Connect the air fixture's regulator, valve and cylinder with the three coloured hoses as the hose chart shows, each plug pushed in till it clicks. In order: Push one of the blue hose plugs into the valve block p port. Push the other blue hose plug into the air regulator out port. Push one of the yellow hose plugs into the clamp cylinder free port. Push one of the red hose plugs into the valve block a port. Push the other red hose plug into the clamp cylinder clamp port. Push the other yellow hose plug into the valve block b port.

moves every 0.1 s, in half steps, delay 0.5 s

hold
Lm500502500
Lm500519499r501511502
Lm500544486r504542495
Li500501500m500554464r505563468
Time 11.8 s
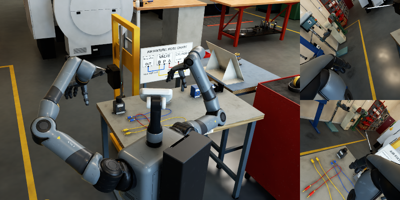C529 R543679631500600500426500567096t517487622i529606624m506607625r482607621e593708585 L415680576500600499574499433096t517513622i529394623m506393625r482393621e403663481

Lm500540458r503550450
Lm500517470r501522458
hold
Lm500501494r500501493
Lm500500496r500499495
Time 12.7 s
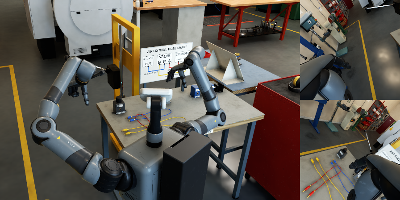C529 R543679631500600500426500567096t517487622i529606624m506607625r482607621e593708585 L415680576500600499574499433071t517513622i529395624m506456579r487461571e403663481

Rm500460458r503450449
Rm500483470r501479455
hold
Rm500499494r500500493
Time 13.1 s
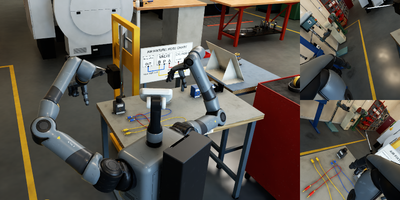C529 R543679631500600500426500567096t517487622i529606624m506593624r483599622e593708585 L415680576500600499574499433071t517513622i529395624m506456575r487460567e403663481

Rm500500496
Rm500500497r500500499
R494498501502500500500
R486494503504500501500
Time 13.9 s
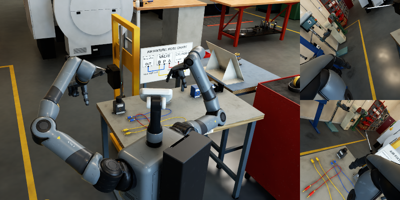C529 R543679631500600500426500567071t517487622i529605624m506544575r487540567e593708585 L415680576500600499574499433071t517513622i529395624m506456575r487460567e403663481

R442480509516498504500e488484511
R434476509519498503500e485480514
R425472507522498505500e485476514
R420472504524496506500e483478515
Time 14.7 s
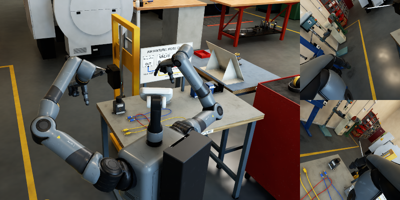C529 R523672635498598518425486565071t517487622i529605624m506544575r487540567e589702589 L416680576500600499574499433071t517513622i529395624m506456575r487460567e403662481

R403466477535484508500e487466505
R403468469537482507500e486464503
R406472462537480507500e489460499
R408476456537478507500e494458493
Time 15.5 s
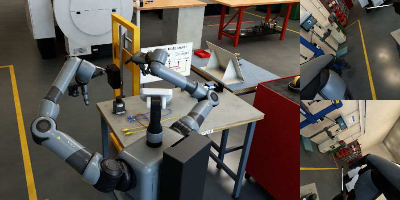C529 R482657631483578560420454538071t517487622i529605624m506544575r487540567e582686593 L415680576500600499574499433071t517513622i529395624m506456575r487460567e403663481

R443510447534460497500
R443496465547452496500
R445486479561446495500e490520519
R448486482569444497500e486530524
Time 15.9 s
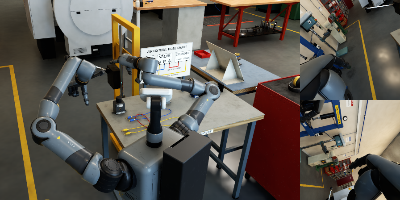C529 R463653620469559574417445508071t517487622i529605624m506544575r487540567e581675590 L415680576500600499574499433071t517513622i529395624m506456575r487460567e403663481

R454492475574444499500
R459506467577446501500
R464518456578446505500
R470532446578446507500
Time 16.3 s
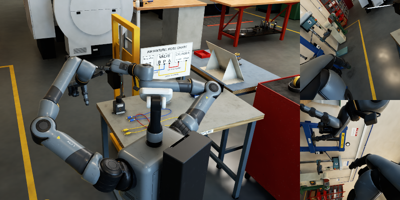C529 R450652610446536576419452465071t517487622i529605624m506544575r487540567e582671588 L415680575500600499574499433071t517513622i529395624m506456575r487460567e403663481

R478548440579444509500
R487564433577442511500e469528524
R495576425583440516500e469522523
R504574420595446523500e472512518
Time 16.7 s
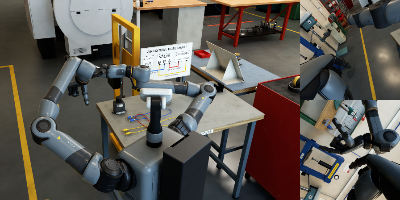C529 R439651602418497557444488418071t517487622i529605624m506544575r487540567e578677593 L415680576500600499574499433071t517513622i529395624m506456575r487460567e403663481

R512564425605458531500e482500509
R514552434608464536500e488488503
R518546440608464536500e490482501
R526534440609456538500e492478500
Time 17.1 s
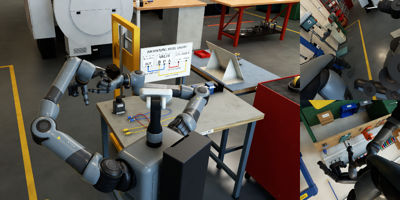C529 R435662586405469507481539410071t517487622i529605624m506544575r487540567e572684599 L415680576500600499574499433071t517513622i529395624m506456575r487460567e403663481

R536520439610448536500e489466497
R541510450604446529500e491464496
R542508464597450523500e490466494
R541510483591454518500e492470494
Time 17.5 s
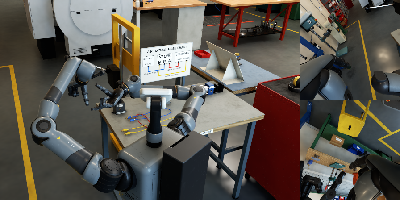C529 R438675569421465450486591460071t517487622i529605624m506544575r487540567e568684601 L415680576500600499574499433071t517513622i529395624m506456575r487460567e403663481

R537512501588456512500e494470493
R535510514581460508500e494474493
R531504523574464506500e498474490
R528500530571470502500e498476490
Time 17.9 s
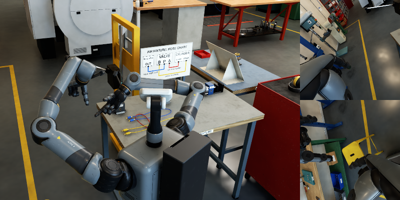C529 R447681556454507412462588527071t517487622i529605624m506544575r487540567e566678600 L415680576500600499574499433071t517513622i529395624m506456575r487460567e403663481

R525494533566474500500e498478492
R524490535559478497500e498480492
R522486536552482495500e500482492
R519484534546486494500e500484492
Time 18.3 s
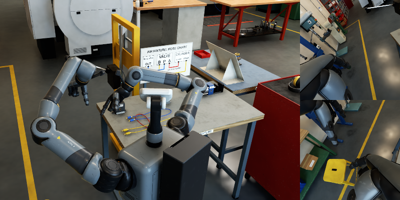C529 R456686557479560423440554559071t517487622i529605624m506544575r487540567e565671599 L415680576500600499574499433071t517513622i529395624m506456575r487460567e403663481

R519482532540488494500e502486493
R518482528533490493500e502488493
R514484523528494495500
R511486518524496496500
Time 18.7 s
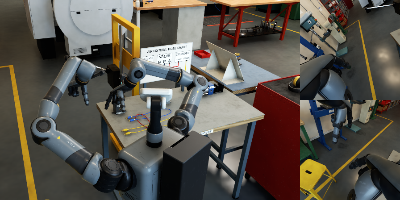C529 R462685566491590457428523565071t517487622i529605624m506544575r487540567e566667597 L415680576500600499574499433071t517513622i529395624m506456575r487460567e403663481

R508488514518496497500
R506492509512498497500
R503496505
hold
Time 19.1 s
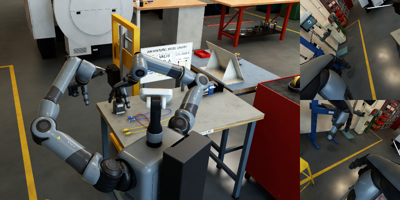C529 R466682574497599484423508563071t517487622i529605624m506544575r487540567e566663595 L415680576500600499574499433071t517513622i529395624m506456575r487460567e403663481

R500500500
hold
hold
Rt500503501i500498501 L500504494500494500500
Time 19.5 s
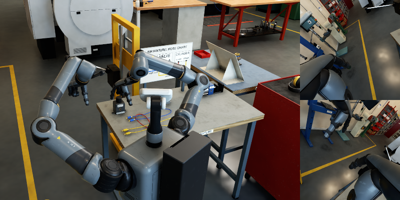C529 R468679577499600496422502562071t517487622i529605624m506544575r487540567e566663594 L415680576500600499574499433071t517513622i529395624m506456575r487460567e403663481

Ri499494502 L502510485502486500500t500497501i500503501
Rt500505501 L504520474501474498500
Rt500503501i500495501 L504530466501462498500i499505502
Rt500513503i499485502m500500498r500500498 L504536460503456497500
Rt500506500i500497499m500499500r500500499 L506538457504454499500t500494502i499508502m500500499r500500499e501482481
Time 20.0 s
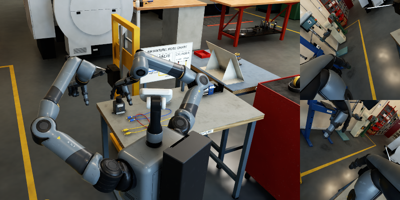C529 R468679578499600496422502562071t517487622i529605624m506544575r487540567e566662594 L415680575500600499575499433071t517513622i529395624m506456575r487460567e403663481

Ri500500499m500500501 L505538455502452500500t500498501i500501500e511464479
Rt500499499i500502499m500500501r500500501 L507536455501452498500t500495500i500502499e514464482
Rt500503500i500497500 L507536457503452497500e514468484
Rt500505500 L506538457504452499500t500495500i500504499r500500501e515468488
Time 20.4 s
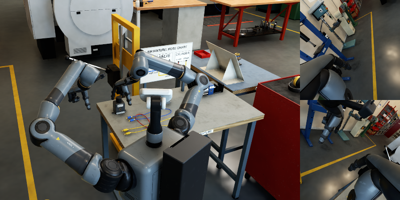C529 R468679578499600496422502562062t517492623i528597626m506544575r487540567e566663594 L416686569501600501588499452066t517510623i529399625m506456575r487460567e403663479

Rt500504499i500497498 L506538457502452500500t500495500i500504500e516470492
Rt500504497i500497497 L506538457502452500500t500495500i500505500e519470493
Rt500505493i500495493 L507538457504452499500t500495500i500505498e519472493
Rt500504493i500495493 L507536457504452499500t500495497i500505497e519474495
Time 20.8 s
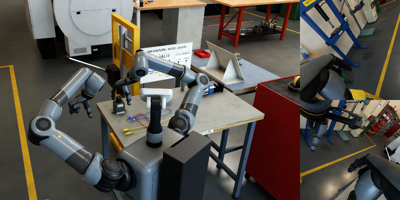C529 R468679578499600496422502562054t517498624i528593625m506544575r487540566e566662594 L418694559501600505599499487059t517505624i528404625m506456574r487460566e404658474

Rt500503493i500496493 L505538455502452501500t500495494i500505493e520472497
Rt500504493i500496493 L506538457502454501500t500496493i500504493e522474498
R500500500500500502500t500505493i500496493 L507538457502452501500t500496493i500504493e523474500
Rt500505494i500495495 L507538457502452501500t500496493i500504493e515486502
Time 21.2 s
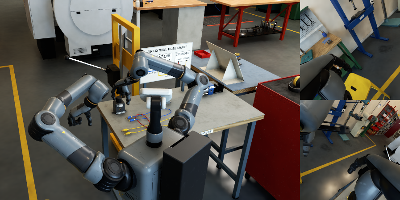C529 R468679578499600496422502562044t517505622i527588623m506544575r487540567e566662594 L419703550499600508597499524050t517499624i528409625m506456574r487460567e407651472

Rt500505496i500495497 L506536457502452501500t500495493i500505493e500500502
Rt500505498i500495499 L506538457502452501500t500495494i500505495e492508502
Rt500505500i500495500 L504538458502452501500t500495496i500505498
Rt500505500i500495500 L506540457500452502500t500495498i500504500
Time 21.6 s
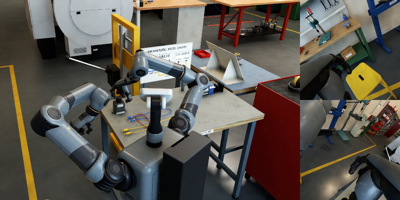C529 R468679578499600496422502562035t518511612i527581613m506544575r487540567e566662594 L420711540495599510582499558039t517492617i527417617m506456574r487460567e412645471

Ri500495500 L506538457500452502500t500496499i500505500
Ri500495500 L506538459501454504500t500495500i500505500
Rt500502500 L507536461501456504500i500505500
Rt500502500i500498500 L505532464500458502500t500497500i500505500e489510490
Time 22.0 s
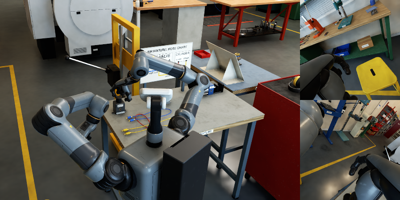C529 R468679578499600496422501562025t518517607i526574609m506544575r487540567e567663594 L422720530489599509555498583030t518486609i527423609m506456574r487460567e413644471

Rt500503500 L503524472500470500500t500497500e494506491
Rt499500500i500498500 L502514483500482500500
Rt500503499i500495498m500500498r500500498 L502506493500492500500t499497500
Rt499500500i500499500m500500499r500501500 L501502498t500501500i500501500
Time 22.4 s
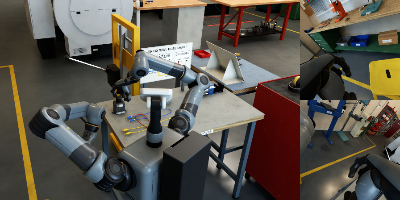C529 R468679578499600496422501562018t518522608i526568609m506544575r487540567e567662594 L423728521483598505522498598021t518480608i526429609m506456574r487460567e410647471

Rt500503499i500498499m500500499r500500499 L500500500500500500500t500498499i500504498m500500499r500500498
Rt500501500i500503501m500500501r500500501 Lt500500499i500501500m500500501r500500499
Lt500497499i500502499m500500499r500500499
Lt500499501i500498501m500500501r500500501 B500500496
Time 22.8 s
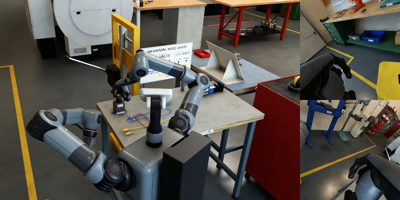C529 R468679578499600496422501562014t517524608i526566609m506544575r487540567e567663594 L424733516481598502502498600015t518477608i526433609m506456574r487460567e408649469

Lt500499501 B500500490
B500500482
B500500475
R502500501 B500500469
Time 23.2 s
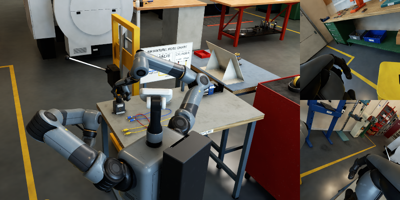C529 R468679578499600496422501562011t517527607i526565608m506544574r487540566e567663594 L424733516481598502501498600013t518475607i526435608m506456575r487460566e408649469

B500500463
R502500500 B500500457
L502500501 B500500451
B500500446
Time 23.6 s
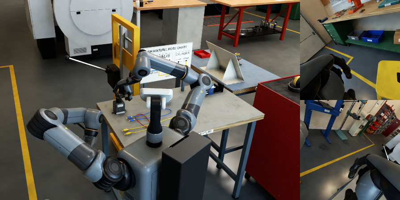C529 R471679579499600496424501565012t517526607i526567609m506544575r487540567e570663593 L425733519482598503505498600012t518474608i526434609m506456575r487460567e408649472

B500500440
B500500435
R502500500 B500500431
B500500428
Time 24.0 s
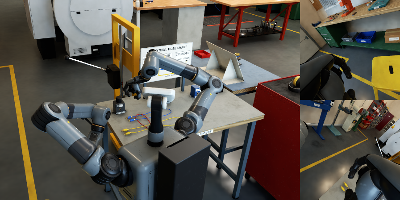C529 R484679584498600496432501574012t517526607i526567609m506544575r487540567e582663586 L430733530482598505517498599012t518474608i526434609m506456575r487460567e407649484

B500500424
B500500422
B500500420
B500500418
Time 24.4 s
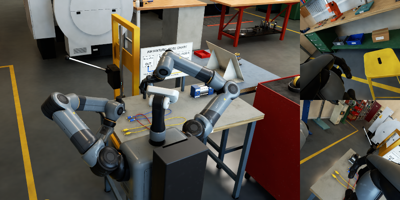C529 R504679589497600497447501585012t517526607i526567609m506544575r487540567e600663573 L441733545483598508535498594012t518474608i526434609m506456575r487460567e410649504

B500500416
B500500416
B500500417
L500500500 B500500418
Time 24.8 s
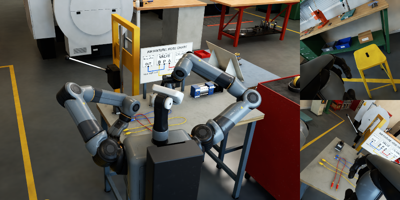C529 R529679589497600497469501595012t517526607i526567609m506544575r487540567e619663551 L458733561486598512556498583012t518474608i526434609m506456575r487460567e418649528

B500500419
B500500421
B500500423
B500500427
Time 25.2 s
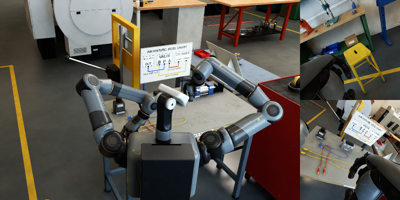C529 R556679582496600498494501600012t517526607i526567609m506544575r487540567e633663524 L481733573489598515575498566012t518474608i526434609m506456575r487460567e433649551

B500500430
B500500434
B500500439
B500500445
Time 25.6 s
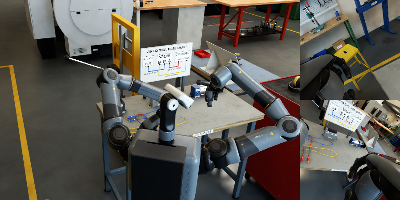C529 R580679569496600499518501598012t517526607i526567609m506544575r487540567e640663494 L505733580493598517589498546012t518474608i526434609m506456575r487460567e453649570

B500500450
L498500500 B500500456
B500500462
B500500468
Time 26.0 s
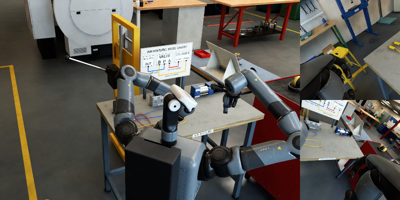C529 R597679554496600500538501592012t517526607i526567609m506544575r487540567e640663467 L526733580497598518597498526012t518474608i526434609m506456575r487460567e474649582

L498498500 B500500475
R499500502 B500500482
L498500500 B500500489
hold
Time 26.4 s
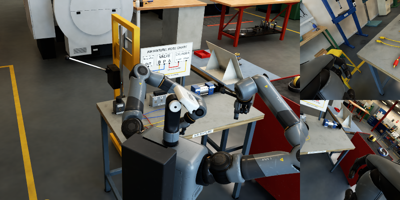C529 R607679541496600501552501586012t517526607i526567609m506544575r487540567e636663447 L540733578500598519599498511012t518474608i526434609m506456575r487460567e490649587

B503500499
B508500500
B515500500
B522500501
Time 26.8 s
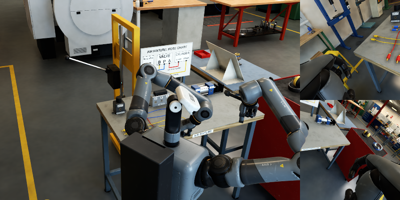C529 R611679535496600501558501582012t517526607i526567609m506544575r487540567e633663438 L547733576501598519600498504012t518474608i526434609m506456575r487460567e499649589

R503502505 B528500501
B533500500
B539500500
B545500500
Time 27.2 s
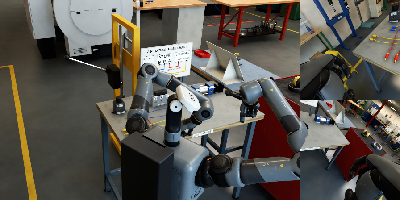C529 R612679536496600501558501581012t517526607i526567609m506544575r487540567e634663438 L548733577501598519600498504012t518474608i526434609m506456575r487460567e501649590

B549500500
B553500500
B558500500
B562500500
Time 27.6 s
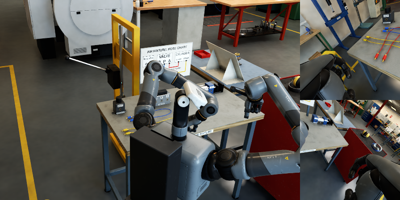C529 R621679547496600501558501581012t517526607i526567609m506544575r487540567e642663447 L557733588501598519600498504012t518474608i526434609m506456575r487460567e508649600

B565500500
B567500500
B569500500
B570500499
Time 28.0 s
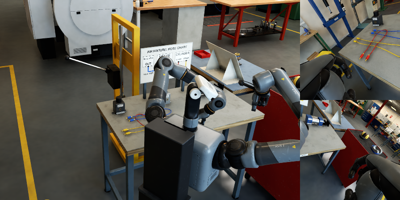C529 R635679564496600501558501581012t517526607i526567609m506544575r487540567e655663464 L571733605501598519600498504012t518474608i526434609m506456575r487460567e522649616

B572500499
B571500500
B571500500
B570500500
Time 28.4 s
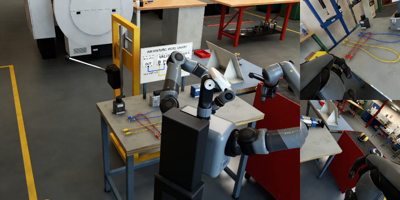C529 R654679587496600501558501581012t517526607i526567609m506544575r487540567e673663486 L590733628501598519600498504012t518474608i526434609m506456575r487460567e540649638

B568500500
B566500500
B563500500
B560500500
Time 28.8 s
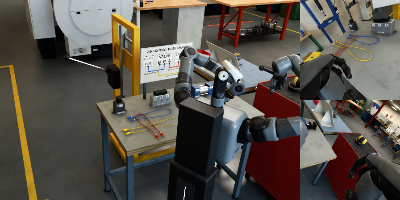C529 R675679611496600501558501581012t517526607i526567609m506544575r487540567e694663510 L611733652501598519600498504012t518474608i526434609m506456575r487460567e560649663

B557500500
B553500499
B548500499
B542500500
